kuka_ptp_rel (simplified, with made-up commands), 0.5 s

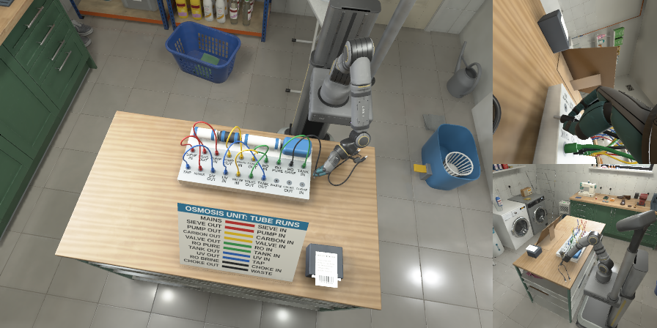R joints 14 24 26 122 -100 58 106, 500 -73 74, 5 -54 -84, 86 -40 31, 2, tips 13 28 104, 14 48 105, 6 36 55. Torso joints 564. Base. Camera 1065 -303 1191, -45 -4 -89, -14 99 2

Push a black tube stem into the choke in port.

PTP_REL {A1 -2.98, A2 20.81, A3 -1.18, A4 -39.49, A5 18.65, A6 24.00, A7 -29.31}
GRIP(0.0)
SET_middle({middle_x 0.0, middle_y 1.1, middle_z -0.5})
